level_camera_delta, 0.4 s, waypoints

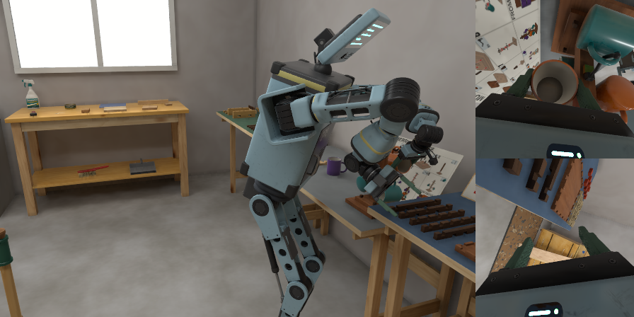R 538 475 1058, 57 47 -67, 61 -79 -3, 90. L 720 493 1497, -18 80 57, -95 0 -30, 78. Base. Camera 706, 0 29 96, 100 0 0

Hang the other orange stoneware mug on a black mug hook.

R500500500 L495507498500500500490 B500500500
